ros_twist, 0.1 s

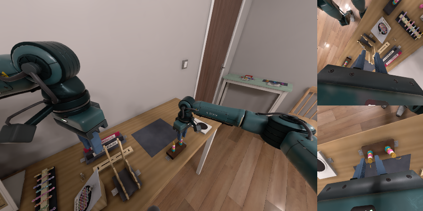R 526 -147 91, 1 0 -100, -62 79 0, 28. L 312 164 303, 1 0 -100, 45 89 1, 26. Base. Camera 119 -4 541, 86 -3 -52, -4 -100 0

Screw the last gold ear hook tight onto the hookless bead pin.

right_twist: {linear: {x: 0.000, y: 0.000, z: 0.000}, angular: {x: 0.00, y: 0.00, z: 0.00}}
right_gripper: {position: 0.009}
left_twist: {linear: {x: 0.000, y: 0.000, z: 0.000}, angular: {x: 0.00, y: 0.00, z: 0.00}}
left_gripper: {position: 0.026}
cmd_vel: {linear: {x: 0.000, y: 0.000}, angular: {z: 0.00}}
